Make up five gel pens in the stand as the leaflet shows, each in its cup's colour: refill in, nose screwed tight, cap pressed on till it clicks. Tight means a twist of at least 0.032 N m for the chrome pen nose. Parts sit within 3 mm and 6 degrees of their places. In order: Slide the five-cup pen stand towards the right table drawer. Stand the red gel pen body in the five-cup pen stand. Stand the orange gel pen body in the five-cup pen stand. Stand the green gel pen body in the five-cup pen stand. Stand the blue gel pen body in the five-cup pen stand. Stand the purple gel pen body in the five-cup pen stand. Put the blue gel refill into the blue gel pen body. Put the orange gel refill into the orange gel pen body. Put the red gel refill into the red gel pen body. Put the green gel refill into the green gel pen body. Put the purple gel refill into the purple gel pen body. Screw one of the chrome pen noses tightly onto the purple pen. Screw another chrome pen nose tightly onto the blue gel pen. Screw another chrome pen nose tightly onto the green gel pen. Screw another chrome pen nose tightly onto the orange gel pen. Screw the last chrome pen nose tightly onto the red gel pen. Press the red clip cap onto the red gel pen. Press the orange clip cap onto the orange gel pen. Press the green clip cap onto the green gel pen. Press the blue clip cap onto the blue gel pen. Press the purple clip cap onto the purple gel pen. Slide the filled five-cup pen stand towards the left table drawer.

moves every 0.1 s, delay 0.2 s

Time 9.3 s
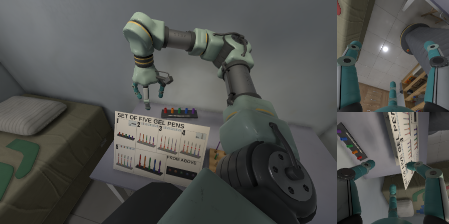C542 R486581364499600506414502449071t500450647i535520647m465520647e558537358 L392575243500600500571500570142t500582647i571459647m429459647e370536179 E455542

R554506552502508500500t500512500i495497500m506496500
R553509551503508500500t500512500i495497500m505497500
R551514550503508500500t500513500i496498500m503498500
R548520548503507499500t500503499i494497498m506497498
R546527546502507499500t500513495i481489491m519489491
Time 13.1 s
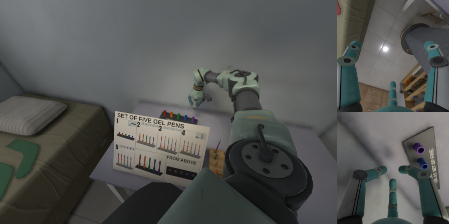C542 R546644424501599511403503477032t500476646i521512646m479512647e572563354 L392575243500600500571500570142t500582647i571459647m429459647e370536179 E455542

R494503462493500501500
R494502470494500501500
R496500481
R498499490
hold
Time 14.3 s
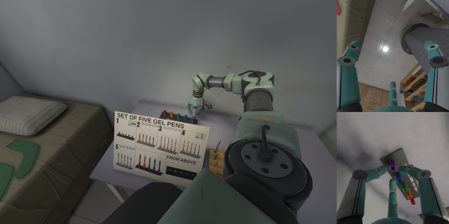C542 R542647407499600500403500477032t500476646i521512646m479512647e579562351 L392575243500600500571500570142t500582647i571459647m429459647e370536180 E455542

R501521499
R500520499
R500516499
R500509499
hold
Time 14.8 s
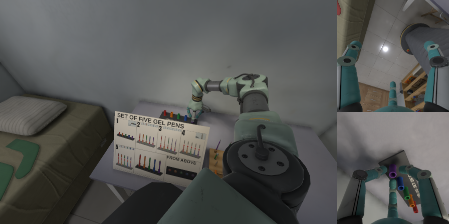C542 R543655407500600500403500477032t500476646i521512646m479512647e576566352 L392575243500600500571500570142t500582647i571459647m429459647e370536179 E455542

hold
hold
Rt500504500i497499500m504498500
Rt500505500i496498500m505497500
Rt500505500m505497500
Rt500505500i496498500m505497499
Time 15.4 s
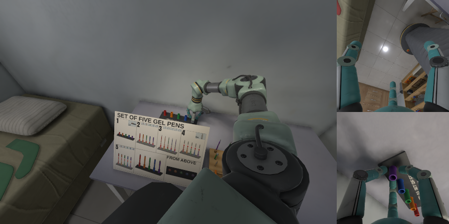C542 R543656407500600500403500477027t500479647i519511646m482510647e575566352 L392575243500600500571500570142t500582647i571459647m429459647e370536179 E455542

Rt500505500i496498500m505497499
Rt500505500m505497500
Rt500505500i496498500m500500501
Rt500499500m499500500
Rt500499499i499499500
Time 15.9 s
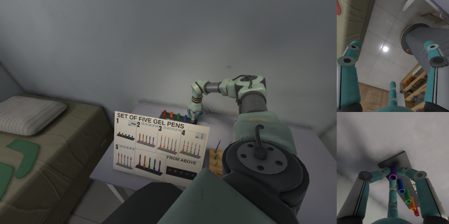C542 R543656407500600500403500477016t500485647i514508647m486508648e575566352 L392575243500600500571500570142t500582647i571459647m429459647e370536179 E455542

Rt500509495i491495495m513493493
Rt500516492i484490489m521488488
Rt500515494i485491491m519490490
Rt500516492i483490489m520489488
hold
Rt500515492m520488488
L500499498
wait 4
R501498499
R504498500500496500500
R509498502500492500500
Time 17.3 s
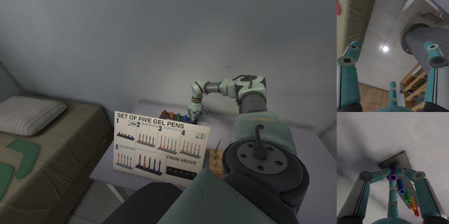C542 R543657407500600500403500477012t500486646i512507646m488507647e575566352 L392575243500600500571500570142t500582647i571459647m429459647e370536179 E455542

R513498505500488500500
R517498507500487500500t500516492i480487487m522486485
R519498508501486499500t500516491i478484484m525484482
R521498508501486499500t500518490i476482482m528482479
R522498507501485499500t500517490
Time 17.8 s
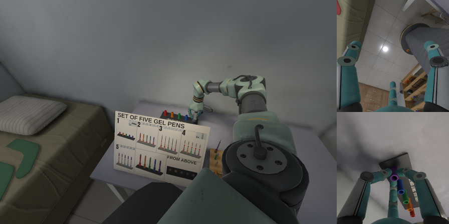C542 R546656409499600500407499462012t500489645i512511646m487509647e576567353 L392575243500600500571500570142t500582647i571459647m429459647e370536179 E455542

R522498507500487499500i476480481m528483479
R518498504500491499500
hold
Ri478481482m530486479
hold
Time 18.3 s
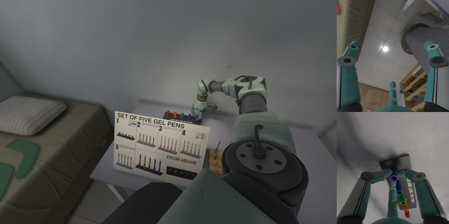C542 R551656411499600500415499448012t500489645i511510646m486507647e576567352 L392575243500600500571500570142t500582647i571459647m429459647e370536179 E455542

hold
B496498497
B486493487
R508498499i479480482m531486478 B471487474
Rt500517489i478483483m530483479 B459482464
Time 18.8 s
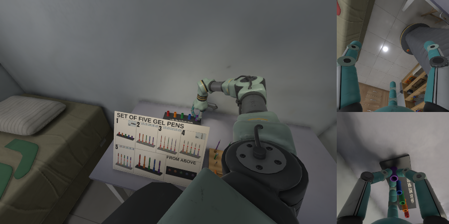C542 R551656411499600500415499447012t500491645i511510645m485509648e578567352 L393576243501600500571500570142t500582647i571459647m429459647e373536178 E455542

Rt500511493i481491487 B452479458
Rm519487485 B452479459
Rt500494505i503503504m497500503 L499500500 B502501502
Rt500496505i502502504m499500503
Rt500498504i501501503m500499502
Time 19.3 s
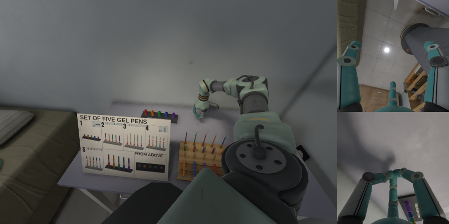C541 R548656413497600501415498448000t500495643i508503643m494504644e567567355 L390573244497600500571502570142t500582647i571459647m429459647e360536183 E455542

Rt500502501i497499501m503498500
Rt500504500i496498500m504497500
Ri496498500
Rt500504498i496498498m504497497
Rt500513493i485491491m516491490
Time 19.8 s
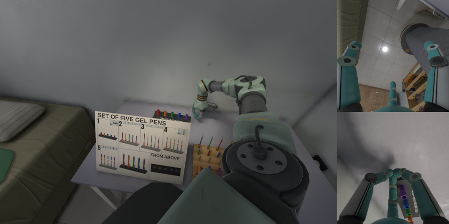C542 R556655411501600500415501448000t500493648i508505647m493504648e583566351 L395576242501600500571499570142t500582647i571459647m429459647e376536179 E455542

Rt500520487i476486482m524486481
Rt500523485i473484478m528484477
R493497499i475485479m526484478 L490503499500500499500 B500500500
Rt500521486i475486479m526485478
Rt500520486
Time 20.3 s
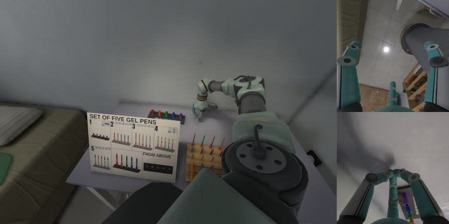C542 R552657412500600500415500448000t500495646i506504646m495504647e576567352 L392576243501600500571500570142t500582647i571459647m429459647e371536178 E455542

Ri476487479m525486478
Rt500519486
Rt500518487i478488482m523487481
Rt500505496i487493491m514493490
Rt500471508i523514508m477514508
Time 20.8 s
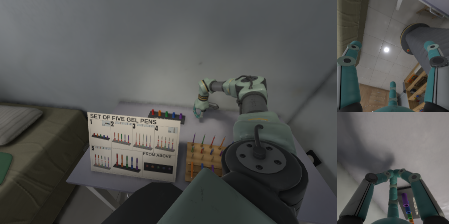C542 R552657412500600500415500448000t500495645i506504646m495504646e575567352 L392575243500600500571500570142t500582647i571459647m429459647e369536179 E455542

Rt500431505i554532507m448532507
Rt500432502i560536503m439537503
Rm456526496
Rt500478493i522512493m479511494
Rt500488496i512506495m487506494
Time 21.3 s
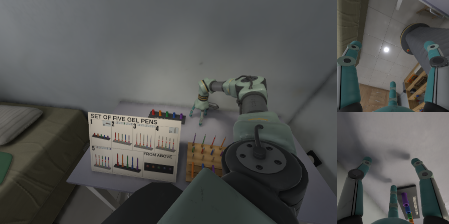C542 R552656412500600500415500448128t500427650i561537652m439538652e576567352 L393575243500600500571500570142t500582647i571459647m429459647e370536179 E455542

Rt500493497m491504495
Ri503501498m492504496
R499491499500496500500m495502497
R496482499500491500500t500502500
R488473500500483500500
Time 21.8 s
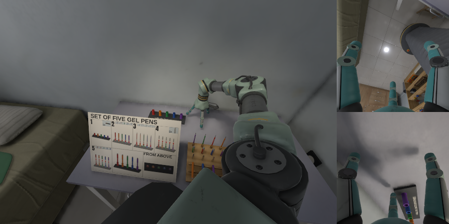C542 R552656412500600500415500447142t500415646i571542647m429542648e576567352 L393575243500600500571500570142t500582647i571459647m429459647e370536179 E455542

R477469500500477500500
R462475499500472500500t500501500i500499499m496501497
R448484498500469500500m496502497
R438493497500468500500m496502497
R434496497501468500500m496502497
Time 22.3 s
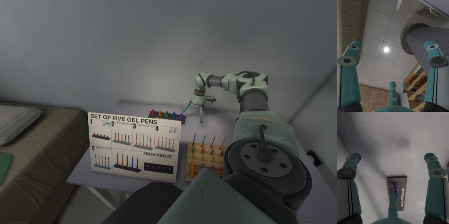C542 R541647412500600500437500423142t500418646i571541647m430540649e573563354 L393575243500600500571500570142t500582647i571459647m429459647e370536179 E455542

R436499497501470500500m496502496
R441501497500472500500
R457508497500480500500
R475515498500488500500m500500499
R490516498
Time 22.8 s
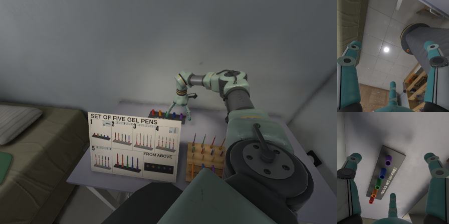C542 R516647412500600500474500403142t500418646i571541646m428541646e558565359 L393575243500600500571500570142t500582647i571459647m429459647e370536179 E455542

hold
hold
hold
hold
hold
hold
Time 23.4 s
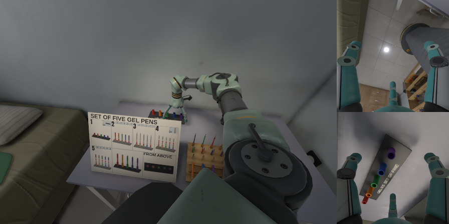C542 R514652412500600500478500402142t500418646i571541646m429541647e555568359 L393575243500600500571500570142t500582647i571459647m429459647e370536179 E455542

hold
hold
R501499499
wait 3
R498505499
R495512500
R494520501500499501500
R495524501
R497523500
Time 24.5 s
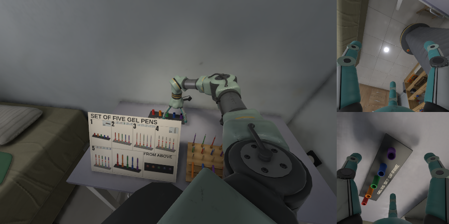C542 R513654412500600500478500402142t500418646i571541646m429541647e552570360 L393575243500600500571500570142t500582647i571459647m429459647e370536179 E455542

R499519499501500500500
R500511499
hold
hold
hold
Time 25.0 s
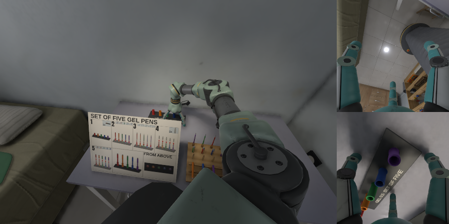C542 R512663412500600500479500402142t500418646i571541646m429541647e549575359 L393575243500600500571500570142t500582647i571459647m429459647e370536179 E455542

Rt500505500i495498500m504498500
Rt500506500i495497500
Ri495497500m504498500
Rt500504500i495497500m504498500
Rt500503500i495497500m504498500
Rt500503500i495498500m504498500
Rt500503500i495498500m503498500
Rt500503500i495498500m503498500
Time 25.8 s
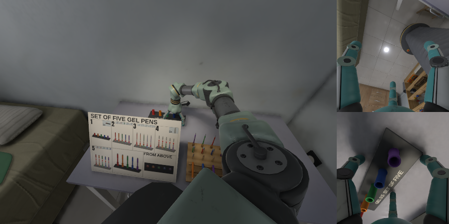C542 R512663412500600500479500402130t500426647i562535647m437537647e549575359 L393575243500600500571500570142t500582647i571459647m429459647e370536179 E455542

Rt500503500i495497500m503498500
Rt500503500i495497500m503498500
Rt500503500i495497500m503498500
Rt500503500i495497500m503498500
Rt500504500i495497500m503498500
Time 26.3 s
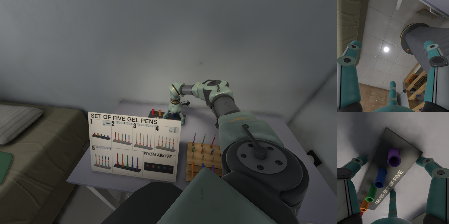C542 R512663412500600500479500402118t500431647i555532646m441534647e549575359 L393575243500600500571500570142t500582647i571459647m429459647e370536179 E455542

Rt500504500i495496501m504498500
Rt500504500m504498500
Rt500503500i496496500m504498500
Rt500503500i500499500m504497500
Rt500499500m504497500
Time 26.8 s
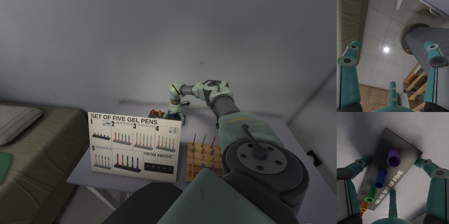C542 R512663412500600500479500402107t500437647i551531647m446532647e549575359 L393575243500600500571500570142t500582647i571459647m429459647e370536179 E455542

Rm504497500
Rt500506500i492494500m507495500
Rt500520500i476484498m523486499
Rt500532497i461476492m537477493
Rt500536495i462474489m538475490
Rt500541492i469472487m531472487
Rt500546490i480471489m521471489
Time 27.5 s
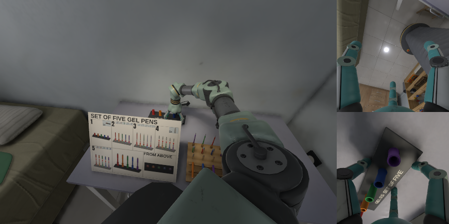C542 R512663412500600500479500402085t500439647i534529646m465529646e549575359 L393575243500600500571500570142t500582647i571459647m429459647e370536179 E455542

Rt500542492i484469490m516470490
Ri485468490m514469490
Ri486468491m513468491
Ri487468491m512468491
R501498500i488467491m511468491
Ri489467491m510468491
Ri490467491m509467491
Ri491467492m508467492
Ri492466492m507467492
Ri493466492m506466492
Ri494466492
R502498501
R507498500500499500500
R513498499500498500500
R522498497500496500500
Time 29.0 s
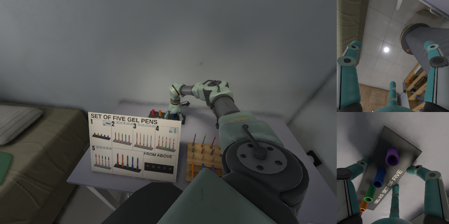C542 R512663412500600500479500402079t500438646i530527645m470526646e549575359 L393575243500600500571500570142t500582647i571459647m429459647e370536180 E455542

R532498496501496500500
R540498494501495499500
R544498492500495499500i499467493m510471492
R544498491500495499500
R542498491500495499500
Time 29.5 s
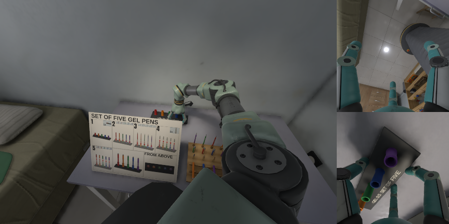C542 R520663410499600500486500401078t500434645i526525645m466522646e559573357 L393575243500600500571500570142t500582647i571459647m429459647e371536179 E455542

R542498491500494499500
R541498491500494499500
R539498492500495499500i502468493m513473491
R534498492500496499500
R525498494500497499500
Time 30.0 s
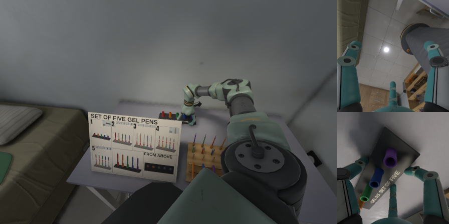C542 R534663408499600500495500400078t500434645i525524645m465521646e570571354 L393575243500600500571500570142t500582647i571459647m429459647e371536179 E455542

hold
hold
hold
Ri503469494m514473491
hold
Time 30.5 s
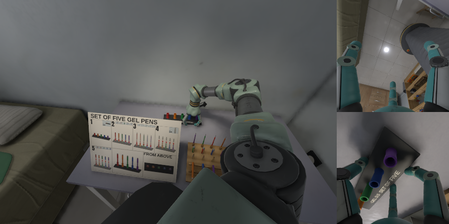C542 R540663406499600500498500400078t500434645i525524645m465521646e573570353 L393575243500600500571500570142t500582647i571459647m429459647e370536179 E455542

B497497497
B487490487
B473482474
Ri479478488m530482487 B464476464
B462474462
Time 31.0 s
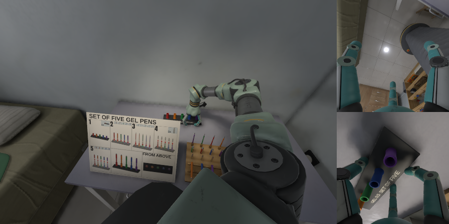C542 R540663406499600500499500400078t500434645i525524645m465521646e580570351 L394576242501600500572499570142t500582647i571459647m429459647e375536179 E455542

B468477468
Ri484474489m517477490 B480485480
R498498499i489473491m511475492 B490492490
B489490487
R500498498500502498500i491473491m509475492 B479481476
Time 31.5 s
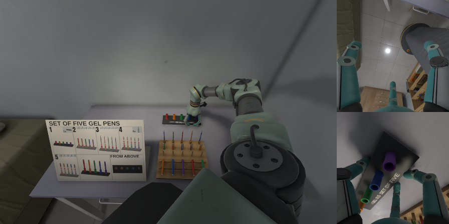C542 R537664407497600500500500400069t500436645i517526643m479525643e569570353 L391574243498600500572501570142t500582647i571459647m429459647e366536179 E455542

B470473466
Ri493478493m517480491 B466470463
Rt500529494i498492498m515483492 B469473466
Rt500517495i488495496m522486488 B480481479
Rt500517495i486493494m516491492
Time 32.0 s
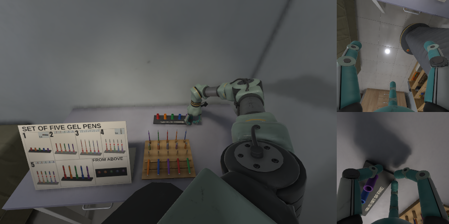C542 R542663406499600501499501400014t500478640i508503635m487507638e578570352 L394574243499600500572500570142t500582647i571459647m429459647e371535181 E455542

R488495498t500490508i511507511m488507511 L483506498500500498500 B503503503
Rt500491509i510508511m489508512
Rt500500507i508507509m492507509
Rt500476506i501501503m499501503
Rt500450500i496499500m503498500 L514493500
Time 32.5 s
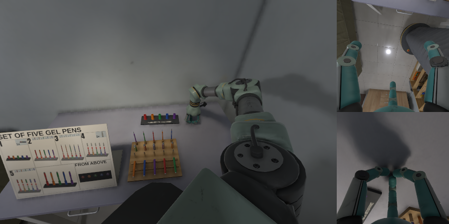C542 R542663406501600500498500400019t500479646i514507645m486508645e576570353 L393576243501600500571499570142t500582647i571459647m429459647e373536180 E455542

Ri495498500m504498500
Rt500472497i495498500m504498500
Rt500499498i496497500m504498500
Rt500510499i496497500m504498500
Rt500511500i496497500m504498500
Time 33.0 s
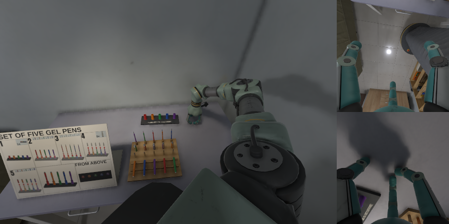C542 R541663407499600500498500400044t500434647i510506647m489506646e572570353 L393574243499600500572501570142t500582647i571459647m429459647e369536180 E455542

Rt500509500i496498500m504498500
Rt500506500i497498500m504497500
Rt500505500i497499500m504497500
Rt500505500
Rt500505500m504499499
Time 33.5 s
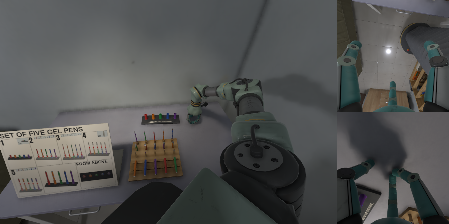C542 R542663406500600500498500400029t500448647i506503647m493504647e573570353 L393575243499600500572501570142t500582647i571459647m429459647e370535180 E455542

Rt500505500
Rt500505500
Rt500505500
Rt500505500
Rt500505500
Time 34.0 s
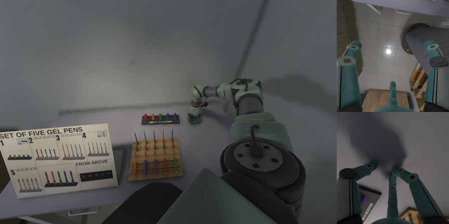C542 R542663406500600500498500400023t500455647i506502648m493503648e574570353 L393575243500600500572501570142t500582647i571459647m429459647e370536180 E455542

Rt500505500
Rt500505500
Rt500505500
Rt500506500
Rt500506500
